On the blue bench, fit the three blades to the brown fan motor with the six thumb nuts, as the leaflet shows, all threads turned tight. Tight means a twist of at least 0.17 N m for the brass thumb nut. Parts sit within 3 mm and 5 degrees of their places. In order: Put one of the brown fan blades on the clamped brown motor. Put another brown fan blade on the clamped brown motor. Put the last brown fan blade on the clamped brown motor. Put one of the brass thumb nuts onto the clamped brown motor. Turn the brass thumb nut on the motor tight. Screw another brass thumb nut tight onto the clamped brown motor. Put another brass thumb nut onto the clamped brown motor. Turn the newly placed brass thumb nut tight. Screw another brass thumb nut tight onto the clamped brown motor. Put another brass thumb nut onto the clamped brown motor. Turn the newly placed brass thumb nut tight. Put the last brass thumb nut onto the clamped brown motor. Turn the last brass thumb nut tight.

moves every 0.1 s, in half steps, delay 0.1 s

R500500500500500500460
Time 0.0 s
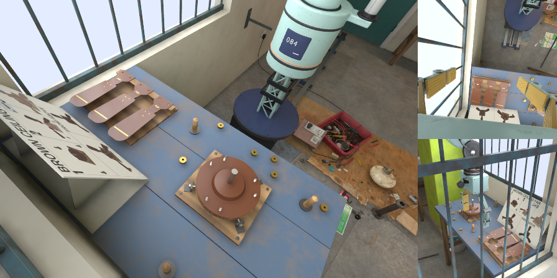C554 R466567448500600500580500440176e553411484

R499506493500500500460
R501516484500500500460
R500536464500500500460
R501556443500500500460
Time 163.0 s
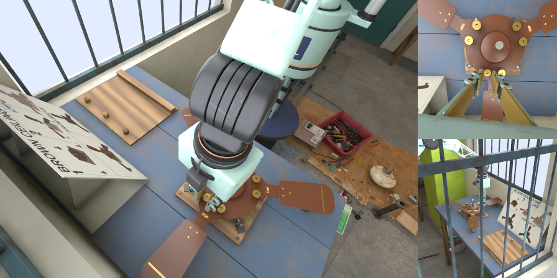C554 R513630300500600500573500431026e563485388

hold
R500500500
hold
hold
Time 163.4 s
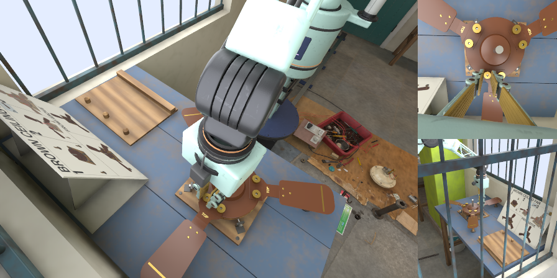C554 R514629301500600500573500431022e563483389

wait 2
R500500500500534500500
R500500500500568500500
R500500500500580500500
R500500500500578500500
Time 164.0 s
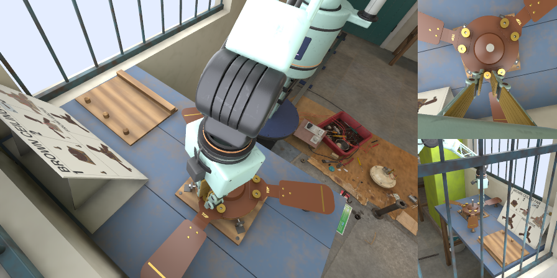C554 R514629301500600500548500412022e563483388

R500500500500562500500
R500500500500532500500
hold
R500500500500504500500
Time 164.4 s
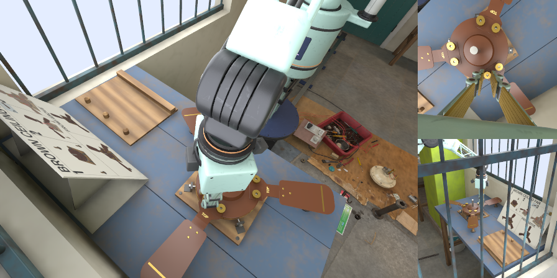C554 R514630301500600500515500401021e563483388

hold
hold
R500500500500502500510
R500500500499502498507
hold
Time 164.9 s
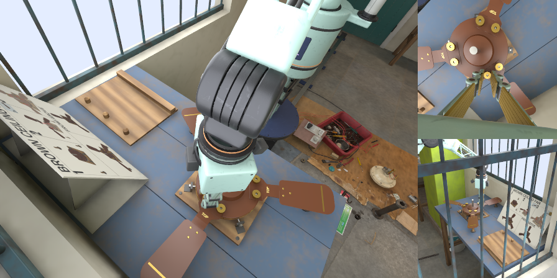C554 R514630301500600500514500401025e563483388

hold
hold
hold
R500486500
R500468500
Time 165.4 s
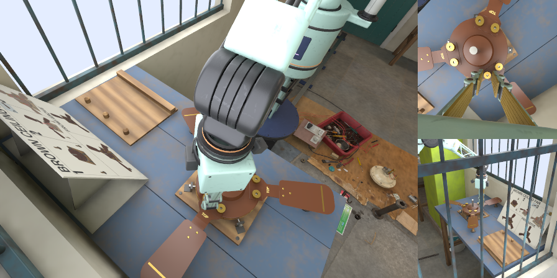C554 R514629301500600500513500401028e563482389

R500440500
R501420502501500502540
R509408511501500502540
R518406519502500499540
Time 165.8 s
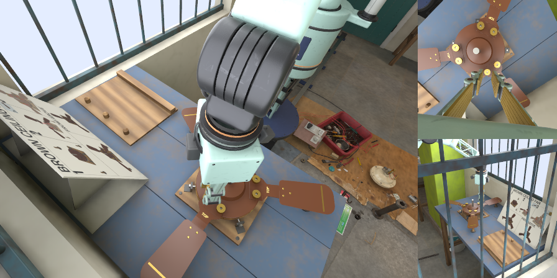C554 R514618301500600499513499401028e565476391

R527418535502500499540
R538432546502500499531
R551446562
R558456571
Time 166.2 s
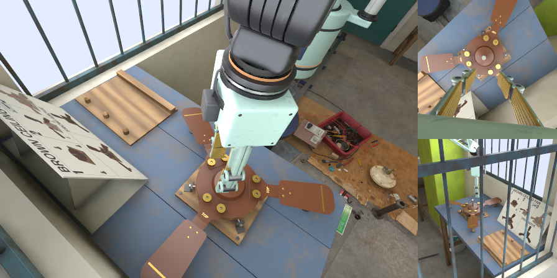C554 R521599309499600498513498401081e572454402

R563470578
R563480578
R556490568
R545492554
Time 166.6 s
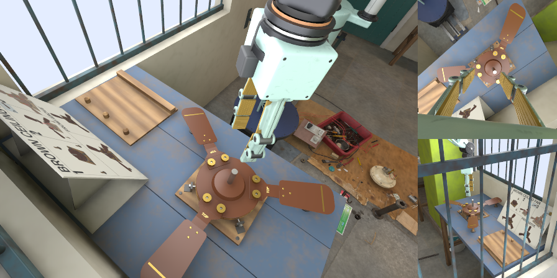C554 R534593325498600497513498401081e580437412

R530496535
R519498521
R509502508
R502502503
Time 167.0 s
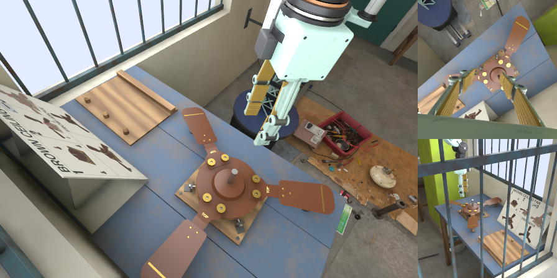C554 R540592332499600498513499401081e583433415

hold
hold
hold
hold
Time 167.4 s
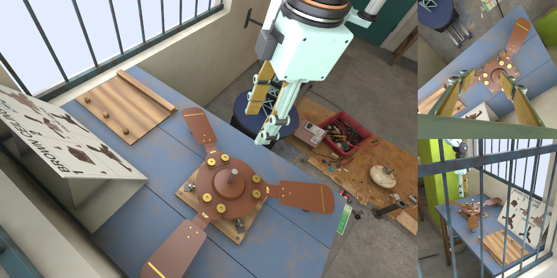C554 R540592332500600500513500401081e582434415

hold
hold
hold
hold
